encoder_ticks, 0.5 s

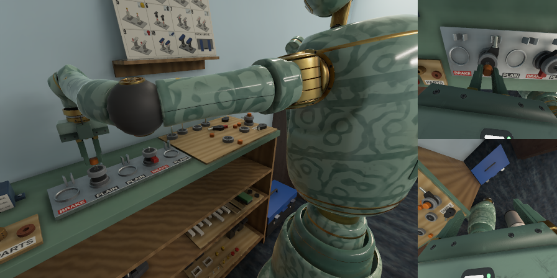R joints 138 79 -113 121 -119 119 -157, 410 -377 177, 0 0 -100, -38 -93 0, 110. L joints 89 74 -71 72 123 -116 26, 494 576 97, -2 0 -100, -17 -99 0, 21. Torso joints 231. Base. Camera -105 662 371, 69 -61 -40, -67 -74 -2
3613,2949,763,3423,694,3403,259,110,3057,2890,1236,2872,3450,729,2349,21,231,0,0,2048

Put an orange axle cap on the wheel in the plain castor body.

3613,2949,763,3423,694,3403,259,110,3056,2888,1235,2873,3447,730,2352,0,231,0,0,2048
